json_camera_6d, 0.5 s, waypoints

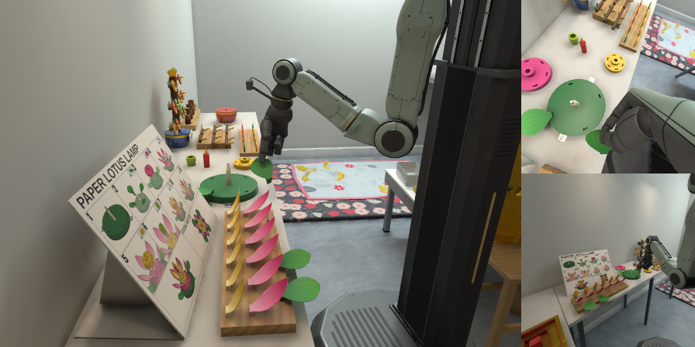R 6 -44 1156, -23 95 -22, 1 23 97, 0, tips 20 45 148, 23 62 150, 8 53 80, -13 50 71. Base. Camera 517, 0 -92 -38
{"arm": {"position": [0.006, -0.044, 1.156], "rotation": [-0.974, -0.218, 0.064, 0.014, 0.226, 0.974], "gripper": 0.000, "thumb": [0.020, 0.045, 0.148], "index": [0.023, 0.062, 0.150], "middle": [0.008, 0.053, 0.080], "ring": [-0.013, 0.050, 0.071]}, "base": [0.000, 0.000, 0.000]}

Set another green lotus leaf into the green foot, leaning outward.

{"arm": {"position": [-0.006, -0.064, 1.239], "rotation": [-0.495, -0.368, 0.787, 0.574, 0.541, 0.615], "gripper": 0.000, "thumb": [0.020, 0.049, 0.147], "index": [0.023, 0.058, 0.149], "middle": [0.008, 0.053, 0.080], "ring": [-0.013, 0.050, 0.071]}, "base": [0.000, 0.000, 0.000]}
